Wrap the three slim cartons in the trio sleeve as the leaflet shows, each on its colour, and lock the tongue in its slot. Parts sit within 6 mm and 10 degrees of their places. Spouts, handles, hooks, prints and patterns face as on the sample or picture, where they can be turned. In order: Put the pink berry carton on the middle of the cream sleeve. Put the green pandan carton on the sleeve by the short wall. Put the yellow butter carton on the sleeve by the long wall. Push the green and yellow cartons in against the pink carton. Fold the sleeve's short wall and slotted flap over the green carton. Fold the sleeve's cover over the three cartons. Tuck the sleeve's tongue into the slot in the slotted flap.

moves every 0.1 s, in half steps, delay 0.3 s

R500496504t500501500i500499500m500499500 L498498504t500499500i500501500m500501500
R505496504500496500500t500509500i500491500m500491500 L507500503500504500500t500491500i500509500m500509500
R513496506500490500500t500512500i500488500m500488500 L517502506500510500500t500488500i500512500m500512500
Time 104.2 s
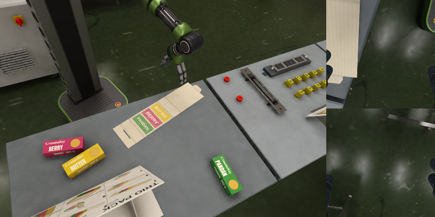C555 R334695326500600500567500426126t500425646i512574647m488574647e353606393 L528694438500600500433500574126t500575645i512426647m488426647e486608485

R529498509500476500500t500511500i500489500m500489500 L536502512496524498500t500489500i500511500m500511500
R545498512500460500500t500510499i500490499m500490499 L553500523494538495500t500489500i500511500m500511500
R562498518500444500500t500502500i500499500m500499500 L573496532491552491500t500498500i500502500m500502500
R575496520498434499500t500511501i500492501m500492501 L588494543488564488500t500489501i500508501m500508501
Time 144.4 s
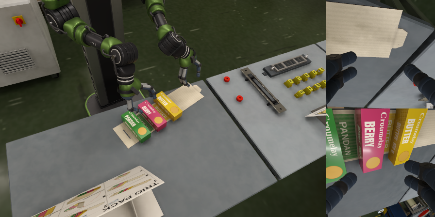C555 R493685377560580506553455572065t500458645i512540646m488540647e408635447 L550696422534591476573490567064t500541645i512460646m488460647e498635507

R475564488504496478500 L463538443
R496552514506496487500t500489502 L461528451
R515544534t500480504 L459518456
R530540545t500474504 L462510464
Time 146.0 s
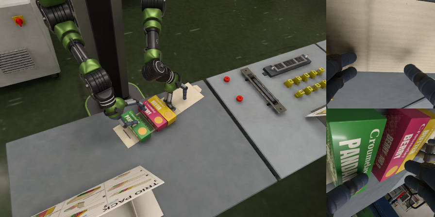C555 R489699373575565509538446575047t500476642i512540646m488540647e406635449 L536709403534591475573491567065t500541645i512459646m488460647e499632485

R434544458501506516500
R462512458496506509500t500502501 L501506498
R471506477t500518503
R482506492t500523503i500493500 Li500495501
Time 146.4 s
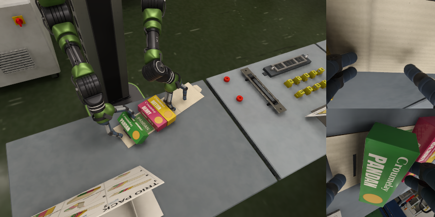C555 R477704365570571505545450574087t500437643i512542646m488540647e405635449 L536709402533591475574491567063t500541645i512462646m488460647e499632485

Rt500518501i500490500
R496504500t500509500i500488500 Li500495501
Ri500487501 Li500496502
Ri500486501
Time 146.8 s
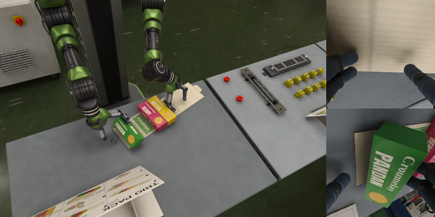C555 R472704360568573503548452574073t500455645i512548646m488541647e405635447 L536709402533591475574492567064t500541645i512461646m488460647e499632486

Ri500484500
R501504503498500504500i500483500 Li500495502
R502504505i500482500
R506506507i500481499 Li500494501
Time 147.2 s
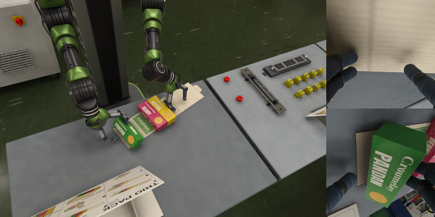C555 R472704360568573503548452573069t500458645i512548646m488541647e406635447 L536709402533591475574492567063t500541645i512461646m488460647e499632486

R508506511i500481499 Li500494501
R513508515i500481499
R517512517i500481499 Li500494501
R518514517i500481499 Li500493501
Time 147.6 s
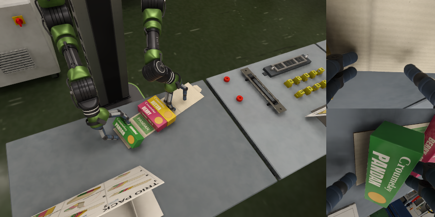C555 R473704361568573503548452573067t500458645i512544646m488541647e405635447 L536709402533591475574492567064t500541645i512461647m488460647e499632486

R517514519495502506500
R517510521490506511500
R517508521490508513500 Li500493501
R517504519490508511500i500483498
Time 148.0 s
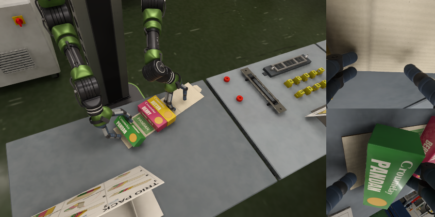C555 R475705363568573503549452573066t500458645i512542647m488541647e405635448 L536709402533591475574492567064t500541645i512461647m488460647e499632486

R518500517491506509500i500489498
R517498515i500492498 Li500493500
R516498514496502505500i500496499
R513498510i500501500 Li500492500
